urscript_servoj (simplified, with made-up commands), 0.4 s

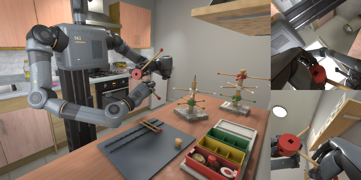R joints 16 18 -36 78 -31 53 101, 496 73 283, -21 97 -15, 58 25 77, 23, tips 16 27 124, 25 66 125, 6 66 125, -13 40 66. L joints 16 56 -28 102 -42 81 0, 425 85 340, 28 -95 -13, 96 28 8, 46, tips 16 -15 123, 26 -77 125, 6 -78 125, -14 -43 56. Torso joints 832. Base. Camera 872 -457 474, -62 72 -30, 76 65 0
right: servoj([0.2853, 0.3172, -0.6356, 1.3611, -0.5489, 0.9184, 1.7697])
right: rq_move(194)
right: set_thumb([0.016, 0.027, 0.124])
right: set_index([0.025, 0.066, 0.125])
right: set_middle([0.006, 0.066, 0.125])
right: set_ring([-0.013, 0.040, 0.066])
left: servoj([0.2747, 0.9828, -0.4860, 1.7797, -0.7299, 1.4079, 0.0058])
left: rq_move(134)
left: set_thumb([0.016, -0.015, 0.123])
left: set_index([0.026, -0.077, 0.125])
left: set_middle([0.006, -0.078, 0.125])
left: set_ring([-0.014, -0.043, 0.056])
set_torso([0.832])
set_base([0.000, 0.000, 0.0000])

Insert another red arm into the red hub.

right: servoj([0.2853, 0.3638, -0.6161, 1.3756, -0.5365, 0.9415, 1.7899])
right: rq_move(195)
right: set_middle([0.006, 0.066, 0.124])
right: set_ring([-0.013, 0.040, 0.067])
left: servoj([0.2749, 0.9827, -0.4862, 1.7806, -0.7304, 1.4070, 0.0064])
left: rq_move(173)
left: set_thumb([0.020, -0.056, 0.111])
left: set_index([0.024, -0.054, 0.120])
left: set_middle([0.006, -0.056, 0.117])
left: set_ring([-0.013, -0.043, 0.056])
set_base([0.000, 0.000, 0.0002])
